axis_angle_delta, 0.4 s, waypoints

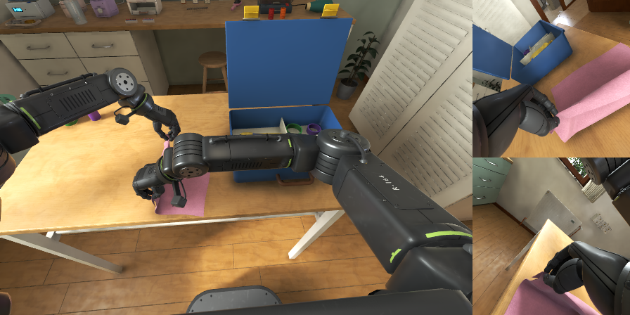R 380 189 85, 3 16 -99, 14 98 16, 0, tips 13 36 102, 18 48 104, 4 48 104, -11 45 102, -23 46 92. L 585 179 83, -2 14 -99, -12 98 14, 1, tips 14 -35 103, 18 -48 104, 3 -49 105, -10 -45 102, -23 -47 92. Base. Camera 130 -4 540, 62 -5 -79, -8 -100 0

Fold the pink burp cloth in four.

right position: -0.5 -5.0 -1.0; rotation: 0.99 -0.08 -0.11 3.9; thumb: 0.0 0.2 -0.1; index: 0.0 -0.2 0.0; middle: 0.0 0.0 0.0; ring: 0.0 0.0 0.0; little: 0.0 0.0 0.0
left position: -0.4 -5.3 -1.0; rotation: 0.96 0.10 -0.27 5.2; gripper: 0.0; thumb: 0.0 -0.3 -0.1; index: 0.0 0.2 -0.1; middle: 0.0 0.0 0.0; ring: 0.0 0.0 0.0; little: 0.0 -0.1 0.0
base: 0.0 0.0 0.0
